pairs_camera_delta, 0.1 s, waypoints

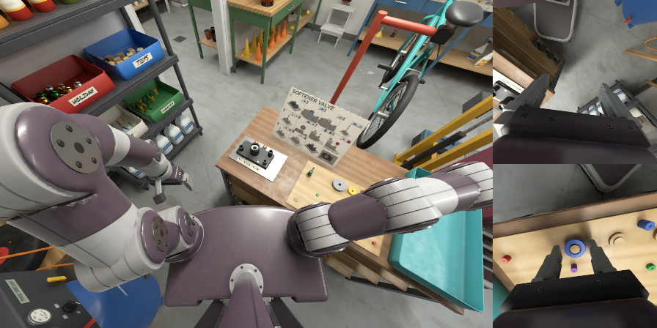R 463 287 786, 0 48 88, -84 -47 26, 52. L -256 84 614, 0 48 88, -100 3 -1, 94. Base. Camera 859, 0 -48 -88

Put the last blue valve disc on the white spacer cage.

R: position x=+0 y=+0 z=+0 rotation rx=-0.1 ry=-0.2 rz=+0.2 grip=-17 | L: position x=+0 y=+0 z=+0 | base forward=+0 left=+0 turn_left=+0.0
